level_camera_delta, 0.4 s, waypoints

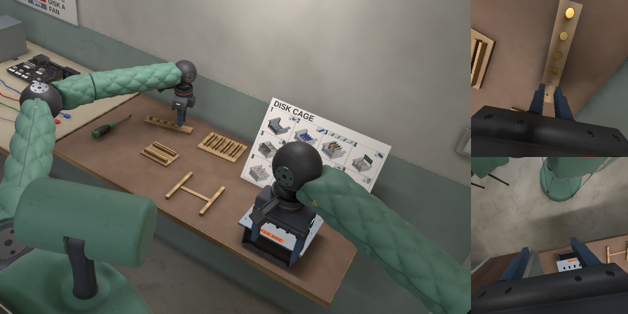R 171 692 612, 0 100 0, -86 0 52, 80. L -82 986 1457, 0 100 0, 25 0 97, 19. Base. Camera 1034, 8 61 79, 99 -13 0

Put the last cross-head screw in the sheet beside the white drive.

R500500501 L497519501500500500500 B500500500
